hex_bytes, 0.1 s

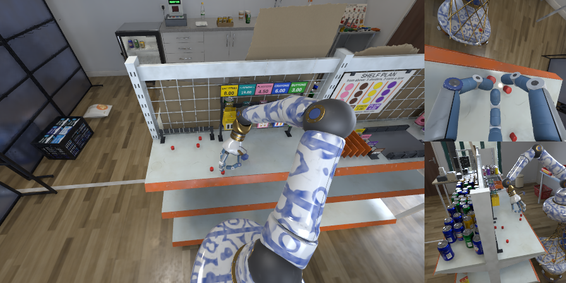R 55 639 432, -31 87 -39, -95 -24 22, 14, tips 0 -12 132, 18 10 143, -11 6 133. Base. Camera 682, 0 73 68, 100 0 0

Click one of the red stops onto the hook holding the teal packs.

7F87FD80D800800800E2180080080080C80780C800800800800800800
